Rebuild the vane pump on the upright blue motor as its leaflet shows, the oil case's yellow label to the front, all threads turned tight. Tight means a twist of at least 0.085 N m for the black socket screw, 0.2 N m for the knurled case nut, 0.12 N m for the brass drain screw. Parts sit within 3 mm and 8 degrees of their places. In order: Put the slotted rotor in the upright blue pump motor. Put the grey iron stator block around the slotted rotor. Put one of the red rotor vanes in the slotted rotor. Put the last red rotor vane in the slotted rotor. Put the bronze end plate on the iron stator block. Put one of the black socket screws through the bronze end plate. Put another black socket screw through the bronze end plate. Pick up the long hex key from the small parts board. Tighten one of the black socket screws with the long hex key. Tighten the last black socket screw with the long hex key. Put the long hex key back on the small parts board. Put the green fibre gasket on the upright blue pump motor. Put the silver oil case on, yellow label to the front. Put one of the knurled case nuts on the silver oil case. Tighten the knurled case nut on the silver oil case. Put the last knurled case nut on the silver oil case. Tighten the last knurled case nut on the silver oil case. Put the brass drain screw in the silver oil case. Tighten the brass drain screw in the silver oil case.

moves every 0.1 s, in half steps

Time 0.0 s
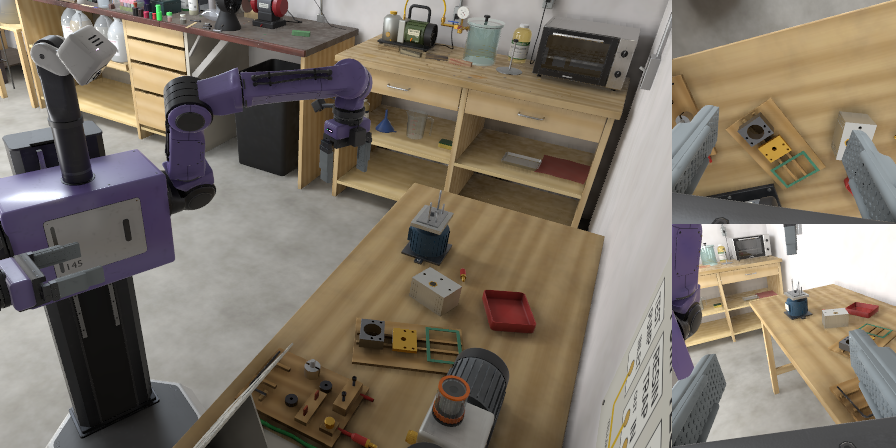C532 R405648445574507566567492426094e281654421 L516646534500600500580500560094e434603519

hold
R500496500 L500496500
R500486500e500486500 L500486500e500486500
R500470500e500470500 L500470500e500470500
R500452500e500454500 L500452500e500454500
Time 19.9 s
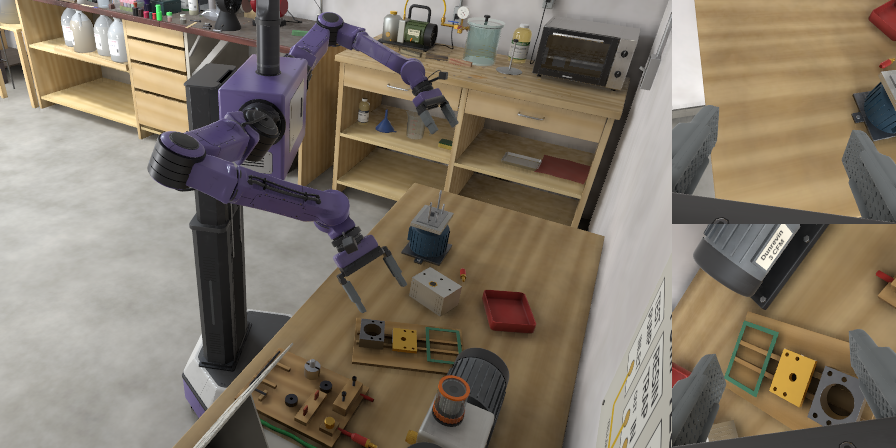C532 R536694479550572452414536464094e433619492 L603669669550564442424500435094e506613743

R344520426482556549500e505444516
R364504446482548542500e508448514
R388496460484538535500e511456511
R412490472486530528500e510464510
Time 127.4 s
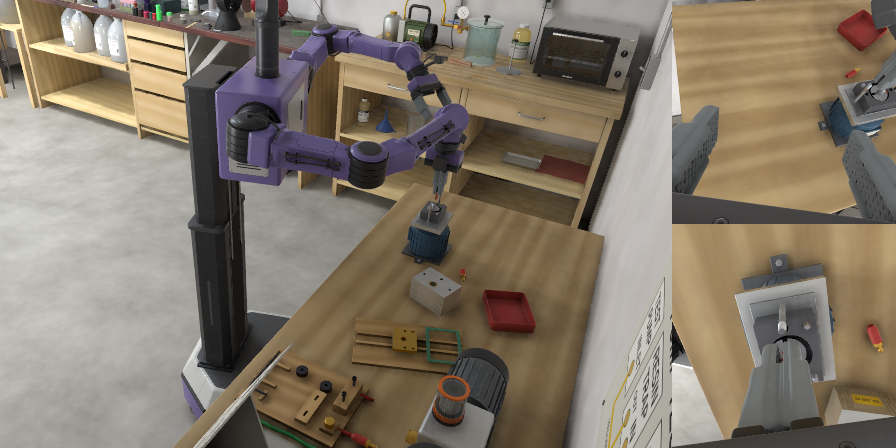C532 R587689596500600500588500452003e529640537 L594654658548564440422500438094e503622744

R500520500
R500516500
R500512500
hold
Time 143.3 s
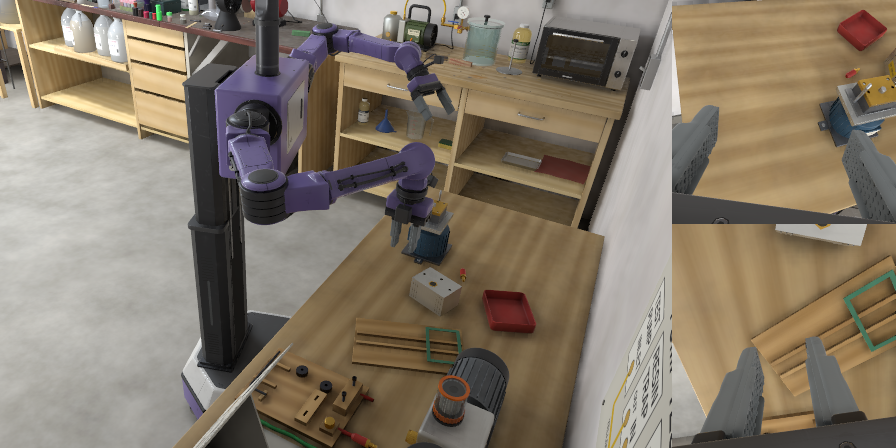C532 R553683517500600500588500452034e474635484 L594654658548564440422500438094e503621744

R448544382
R447542380
R447540380
R447538380
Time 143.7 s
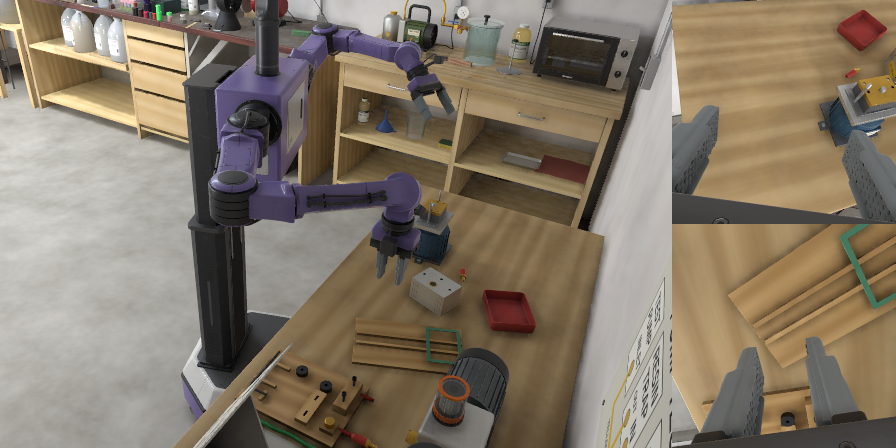C532 R542692494500600500588500452034e459635482 L594654658548564440422500438094e503621744

R447534380
R445532379
R445528379
R447526378
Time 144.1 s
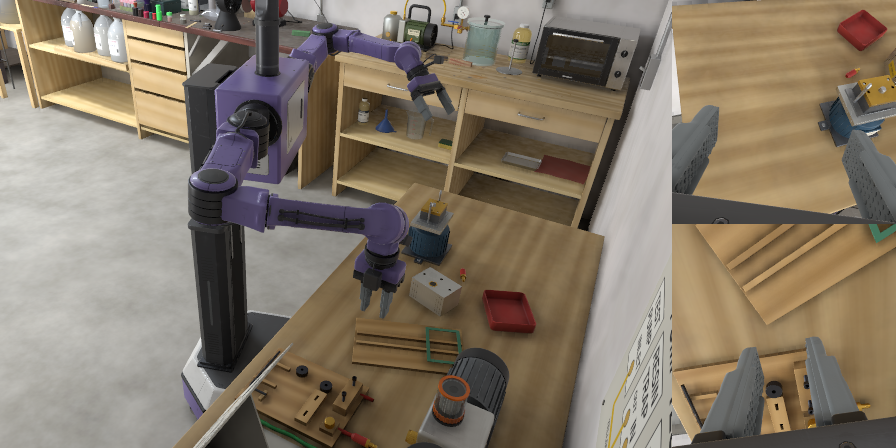C532 R533698473500600500588500452034e450635483 L594654658548564440422500438094e503621744

R447524378
R448526379
R450526388
R457532403
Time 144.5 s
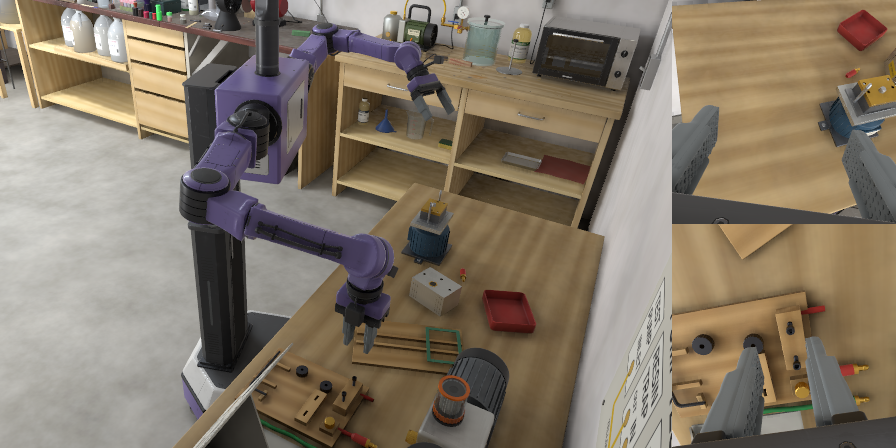C532 R524702452500600500588500452034e447635483 L594654658548564440422500438094e503621744

R468544430
R481556456
R490556479500500500500
R496546493
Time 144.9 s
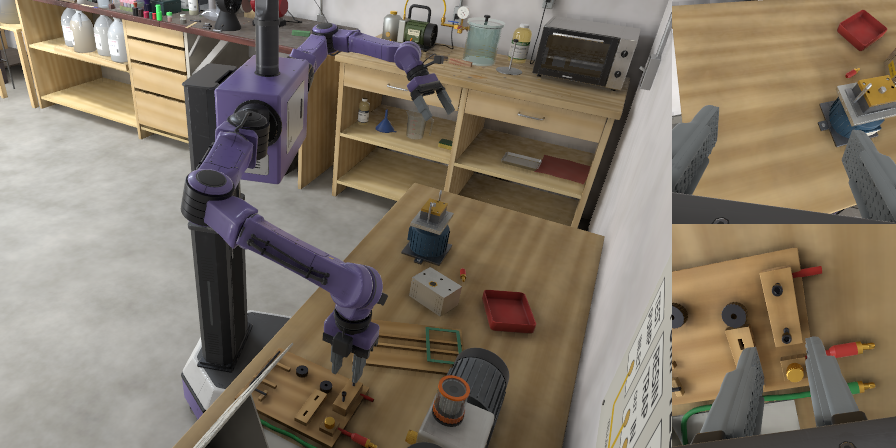C532 R519711442500600500588500452034e449636483 L594654658548564440422500438094e503621744

R500526500
hold
hold
hold
hold
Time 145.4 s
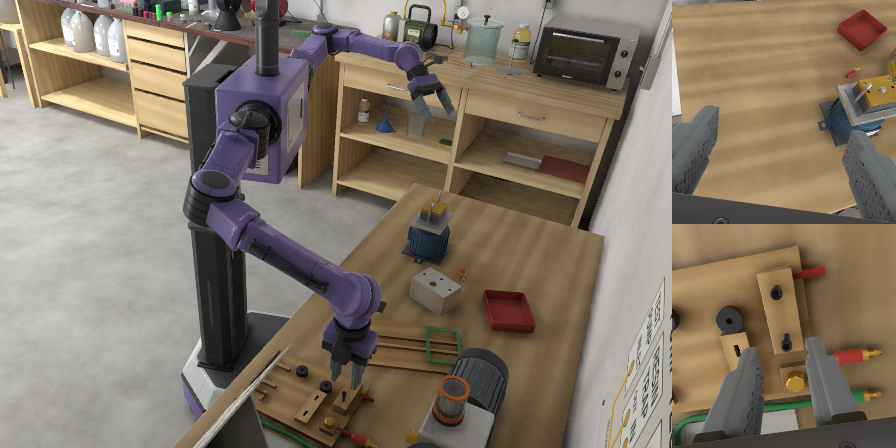C532 R519714442500600500588500452034e450636483 L594654658548564440422500438094e503621744

R502510499500500500492
R500522497
R500536497
R500544497499500498500
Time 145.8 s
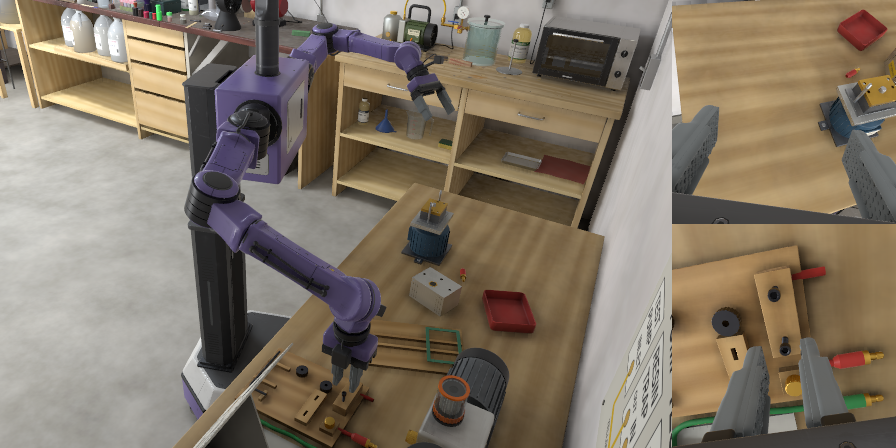C532 R519717442500600500588500452026e451637483 L594654658548564440422500438094e503621744

R500540497
R500532500
hold
hold
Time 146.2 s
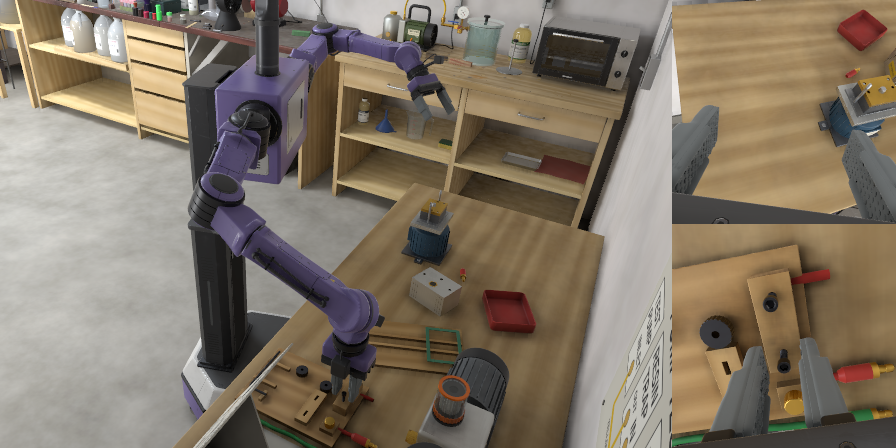C532 R519723442500600499588500452026e453637483 L594654658548564440422500438094e503621744

hold
R499500498500500500474
hold
hold
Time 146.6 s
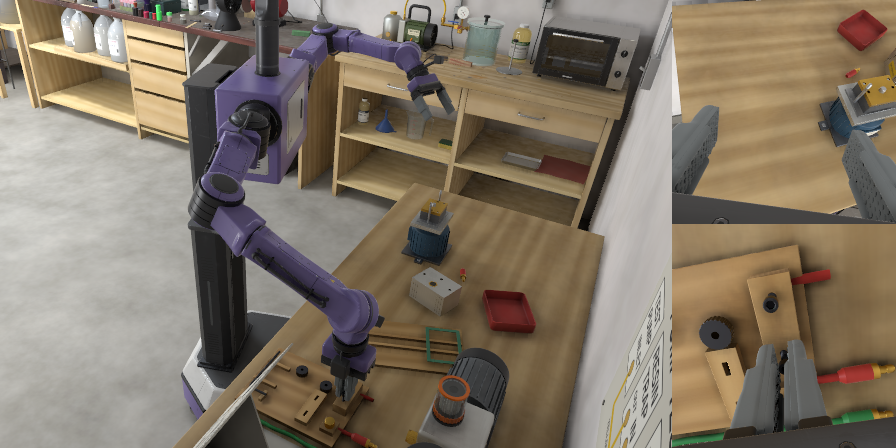C532 R519723442500600499588500452009e453637483 L594654658548564440422500438094e503621744

hold
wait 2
R500482500
R501462502
R502434506
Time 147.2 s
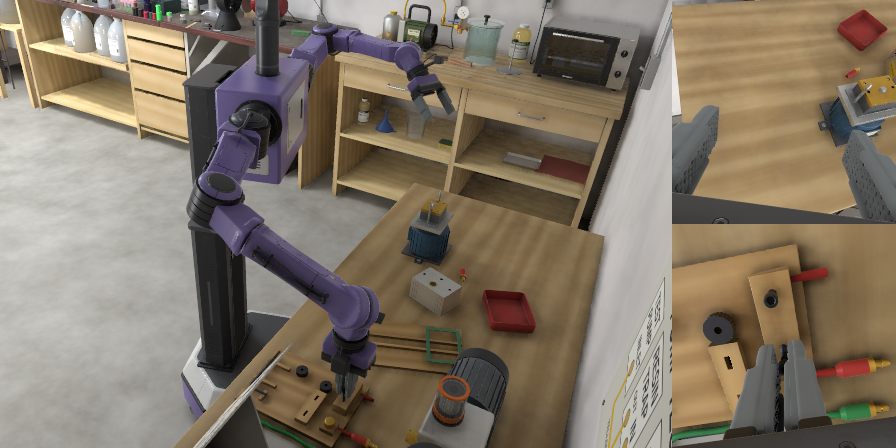C532 R520719442500600499588499452009e452637483 L594654658548564440422500438094e503621744

R507420515
R517416538
R529420562
R537424584
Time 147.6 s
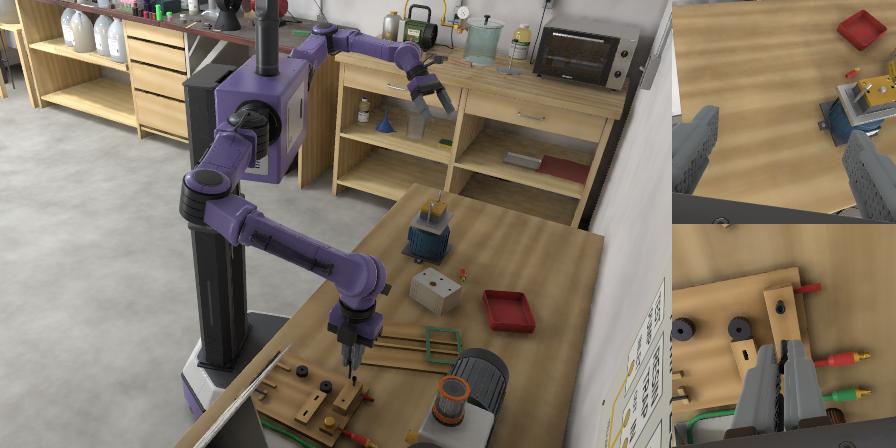C532 R523705449501600499588499452009e447636483 L594654658548564440422500438094e503621744

R543426595
R544424599
R545424600
R544424602
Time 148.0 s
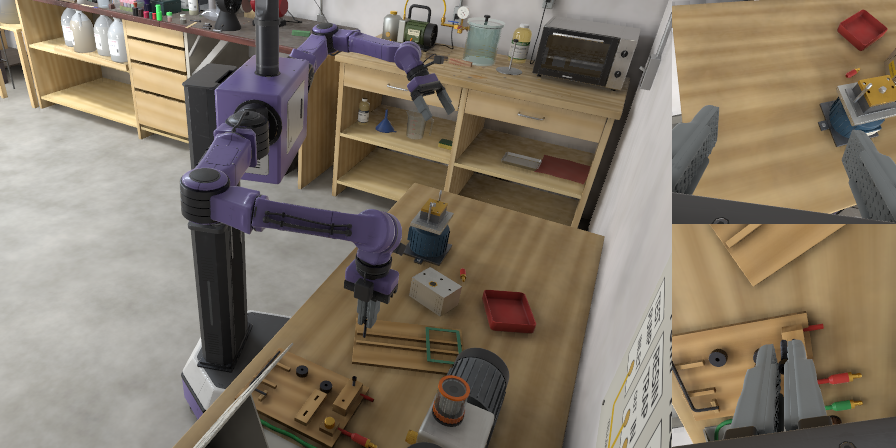C532 R530692465501600499588499452009e447635483 L594654658548564440422500438094e503621744

R545426603
R546430605
R548434606
R549444611
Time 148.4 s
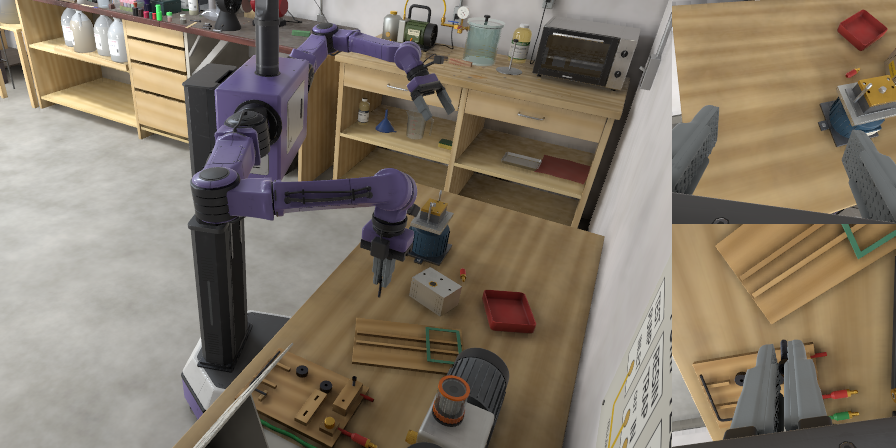C532 R537682481500600499588499452009e453634482 L594654658548564440422500438094e503621744

R551452614
R551462617
R552470618e579494504
R553480620
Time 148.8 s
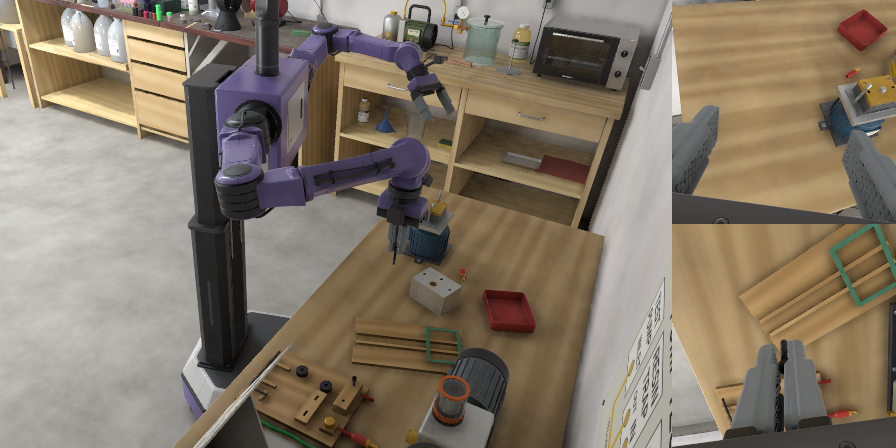C532 R547673503500600499588499452009e465631483 L594654658548564440422500438094e503621744

R553490622
R555494621
R552496621
R553496620
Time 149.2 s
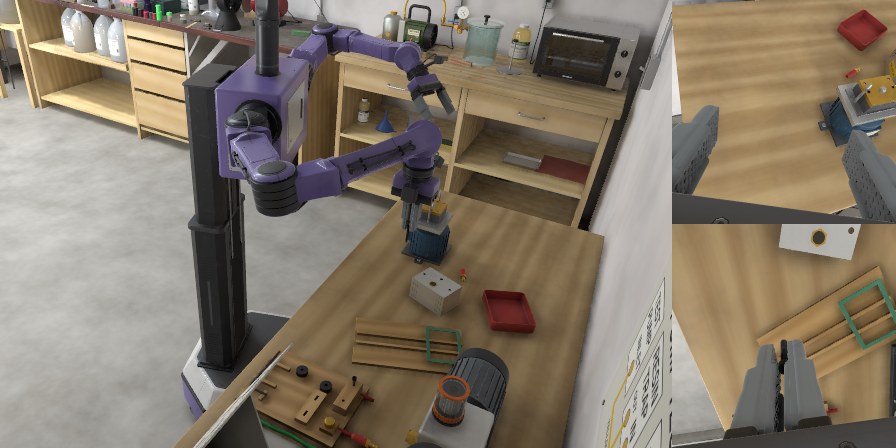C532 R557672525500600499588500452009e481631486 L594654658548564440422500438094e503621744

R552498621
R555500621e596502550
R553502622e594504556
R555504621e594508565
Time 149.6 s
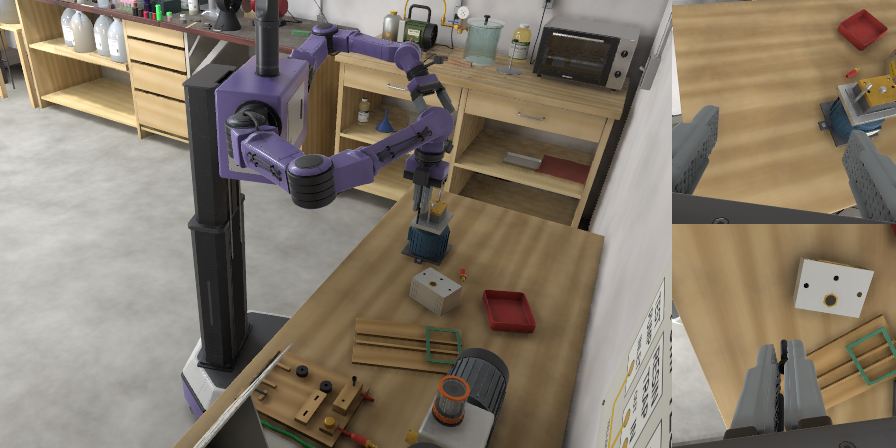C532 R565672543500600499588500452009e498630494 L594654658548564440422500438094e503621744

R555504621
R553506620502500499500
R553508620
R552508618
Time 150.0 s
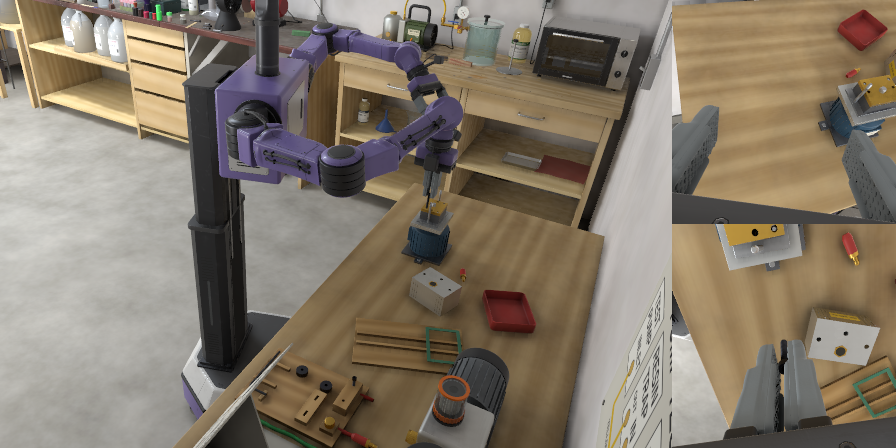C532 R575673567499600499588500452009e514630508 L594654658548564440422500438094e503621744

R551508614
R544512599
R536518580502500499500
R524538550
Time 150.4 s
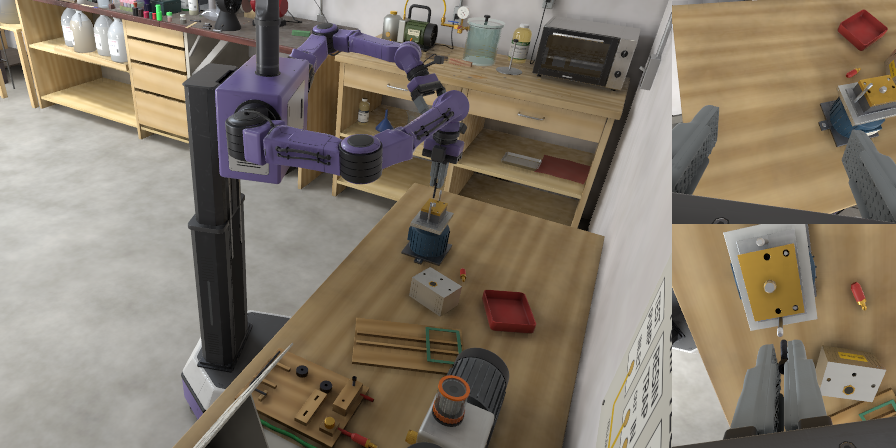C532 R582675582499600499588500452009e524630523 L595654658548564440422500438094e503621744

R513554525e512536524 Le500500500
R506558508e502542506
R503548500
R502528499
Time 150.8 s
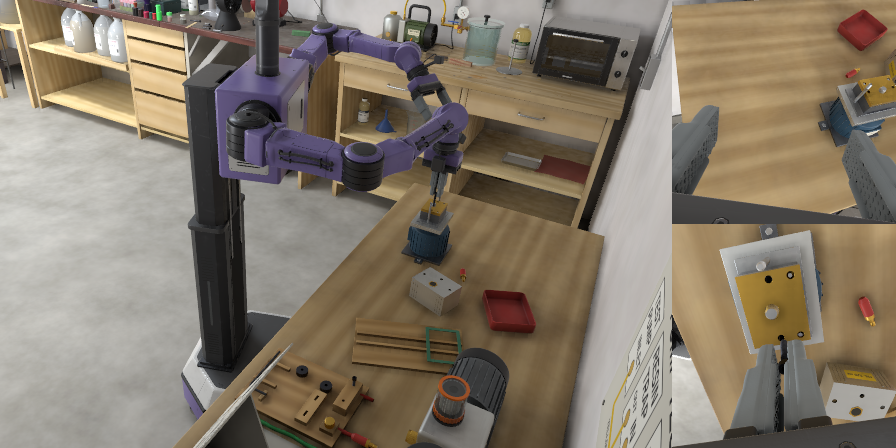C532 R584685586500600500588500452009e525636526 L594654658548564440422500438094e503621744

hold
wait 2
R499500498
hold
R497502500
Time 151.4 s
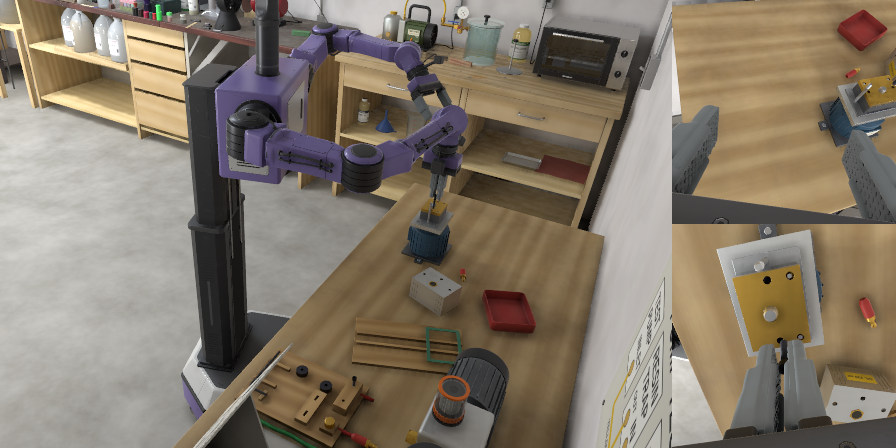C532 R584686586500600500588500452009e525637526 L594654658548564440422500438094e503621744

R494504500
R493508501
R494510500
R497512500
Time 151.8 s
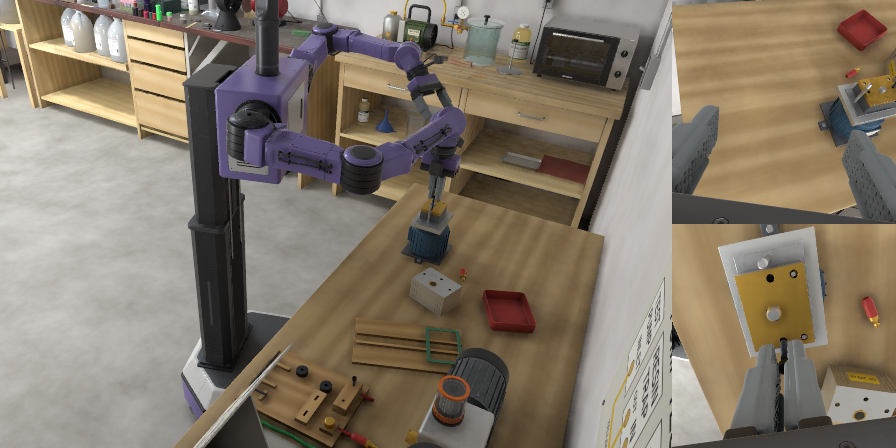C532 R583687586500600500588500452009e525638525 L594654658548564440422500438094e503621744

R499512498
R500514500
R500514500
R500514500
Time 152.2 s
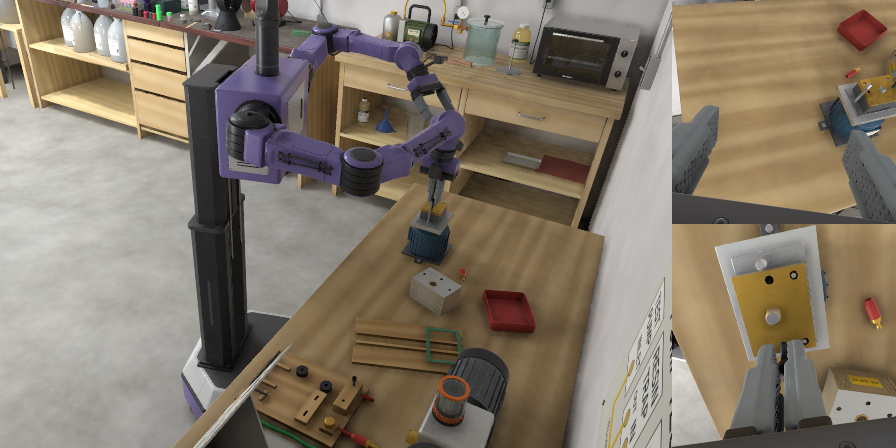C532 R583689586500600500588500452009e525639525 L594654658548564440422500438094e503621744

R498512501
R498514501
R498514501
R500514500
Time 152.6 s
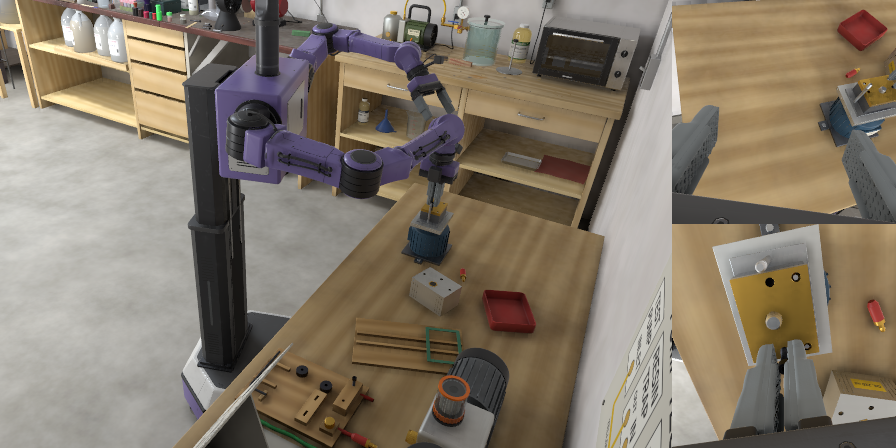C532 R583692586500600500588500452009e525641525 L594654658548564440422500438094e503621744

R500512500
R499512498
R499514498
R499514498
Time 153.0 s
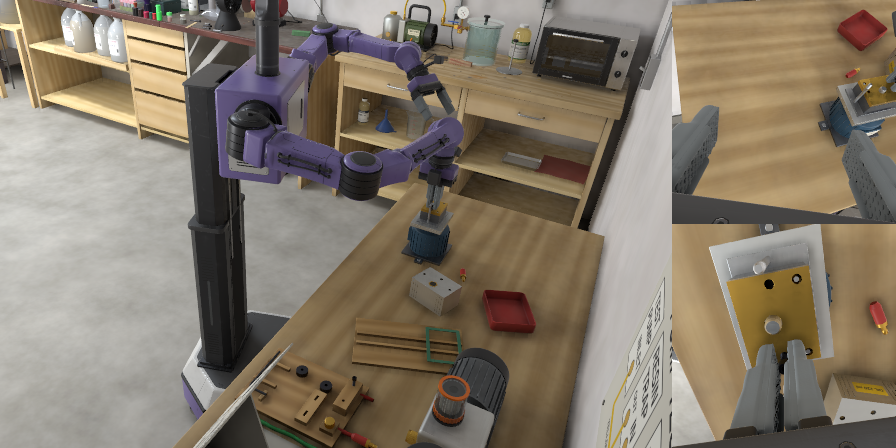C532 R583694586500600500588500452009e524642525 L594654658548564440422500438094e503621744

R502514499
R502514499
R500512500
R500500500
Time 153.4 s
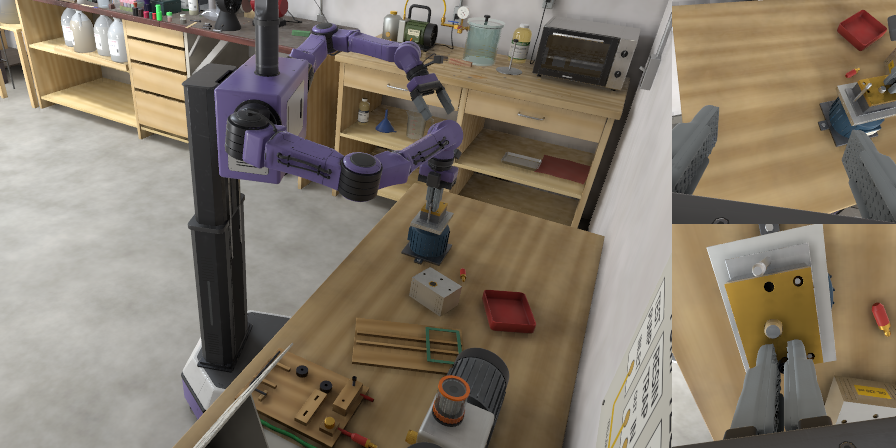C532 R583696586500600500588500452009e524643525 L594654658548564440422500438094e503621744

R502500499
hold
hold
hold
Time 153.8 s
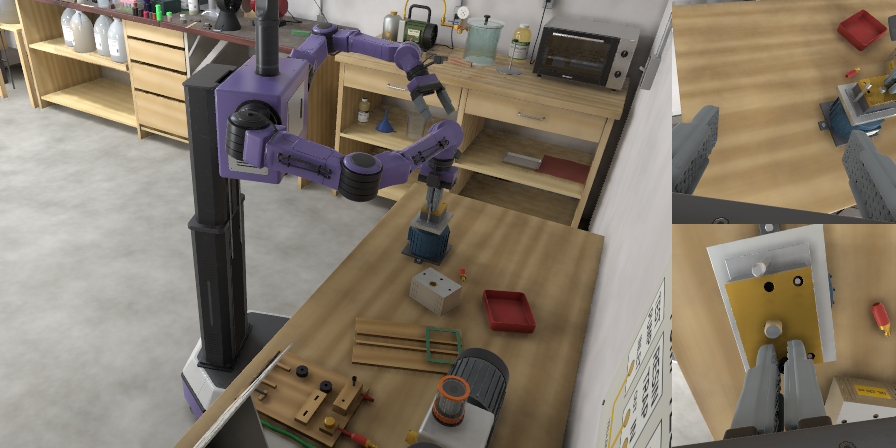C532 R583696586500600500588500452009e524643525 L594654658548564440422500438094e503621744

hold
R502500499500500500511
hold
hold
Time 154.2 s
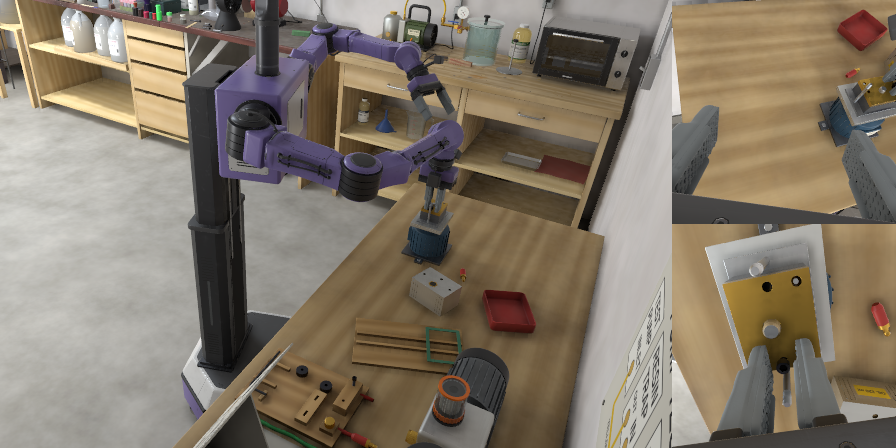C532 R583696586500600500588500452020e524643525 L594654658548564440422500438094e503621744

hold
R499498498
R499484498
R499466498
R496446495
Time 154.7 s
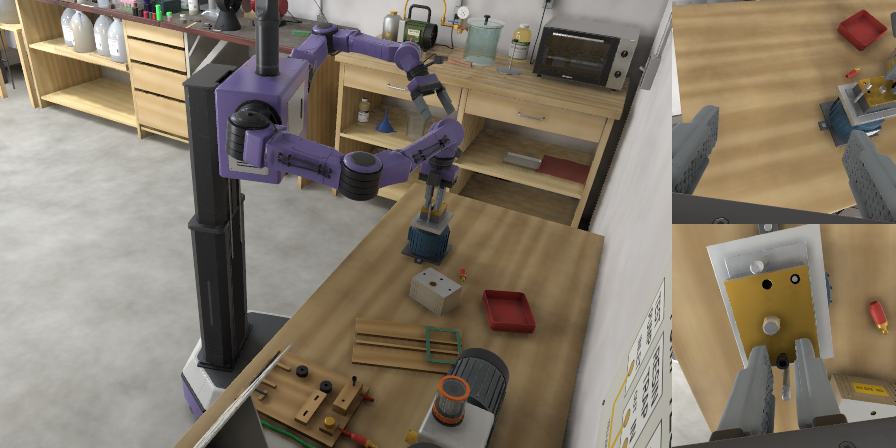C532 R583694585500600500588500452020e524641525 L594654658548564440422500438094e503621744

R493436485
R482442460
R472456432498500501514
R458470407
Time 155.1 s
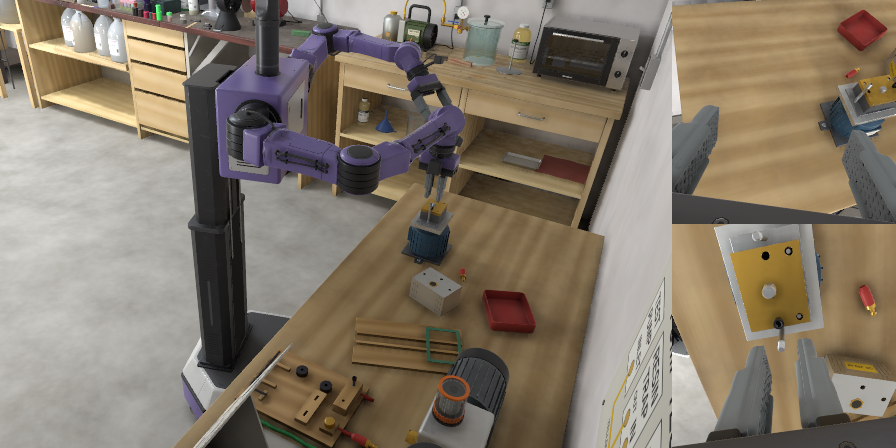C532 R580684580500600500588500452034e522636520 L594654658548564440422500438094e503621744

R451476389
R447478380500500500500e429494406
R447480378
R447484378
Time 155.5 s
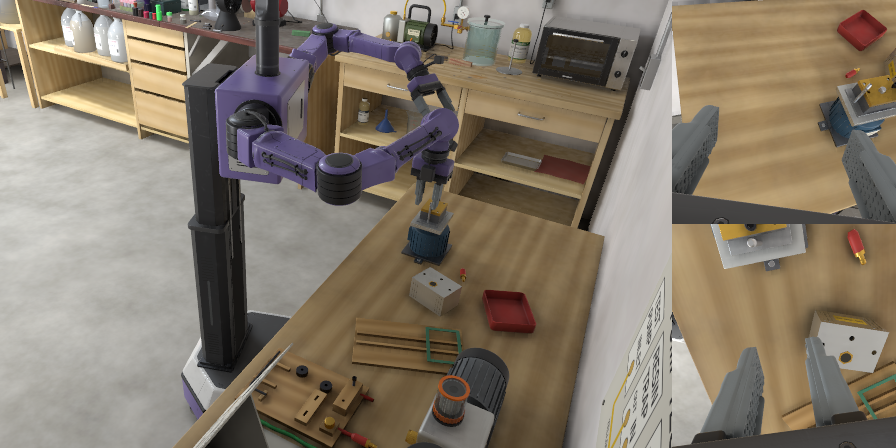C532 R573680563500600500588500452034e510634504 L594654658548564440422500438094e503621744

R445490376
R445500376
R445508376
R445518376
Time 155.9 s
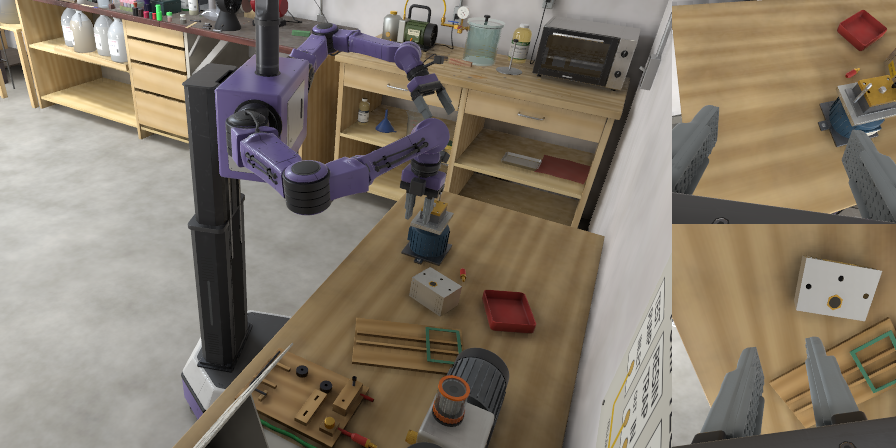C532 R564679542501600500588499452034e494633491 L594654658548564440422500438094e503621744

R445524379
R447534380
R448538382
R448540382
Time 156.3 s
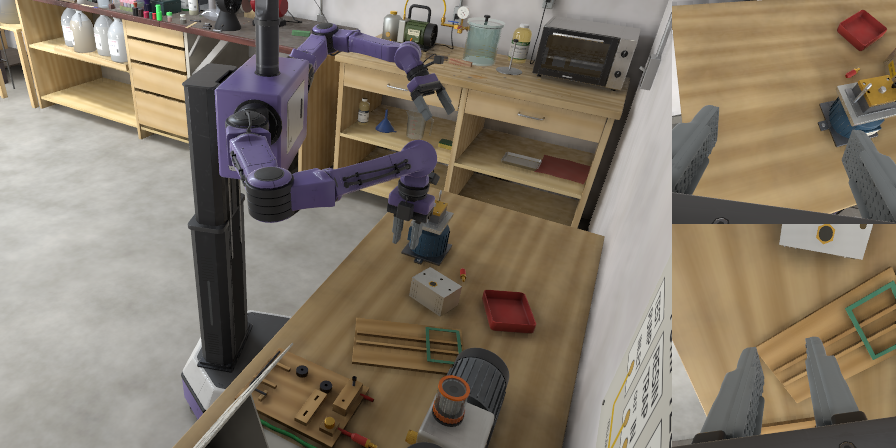C532 R553684518500600500588500452034e476634485 L594654658548564440422500438094e503621744

R448542382
R448540382
R448538382
R448534382
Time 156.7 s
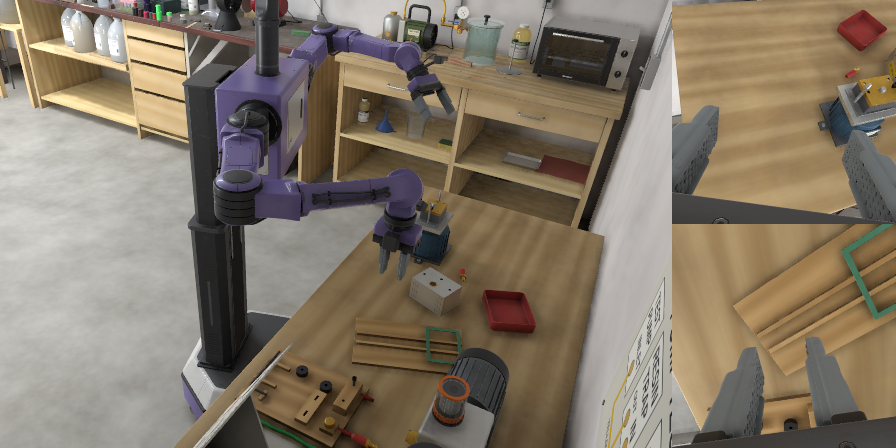C532 R544691498500600500588500452034e462635482 L594654658548564440422500438094e503621744

R449534381
R448532382
R448532382
R447530380
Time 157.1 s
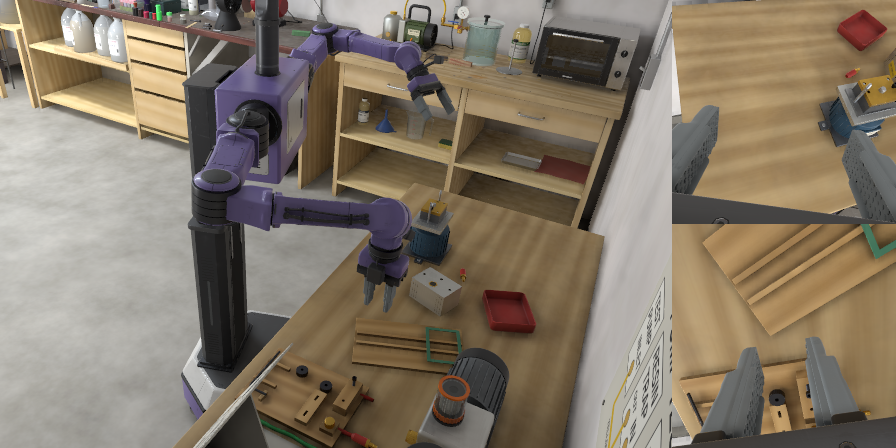C532 R535697477500600500588500452034e452635483 L594654658548564440422500438094e503621744

R449530381
R450530388
R455532397
R466542422
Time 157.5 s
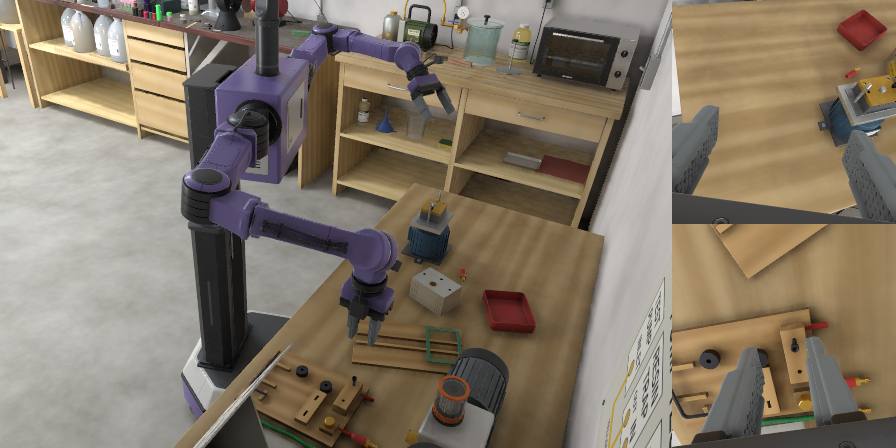C532 R526702457500600500588500452034e447635483 L594654658548564440422500438094e503621744

R478554448
R488558473
R495552488
R500532497
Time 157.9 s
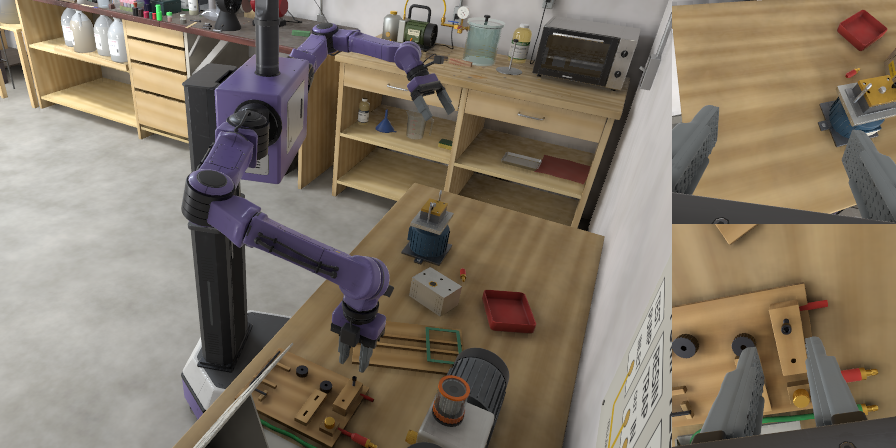C532 R523712450500600500588500452034e449636483 L594654658548564440422500438094e503621744

R500516500
hold
hold
R502510499499500498492
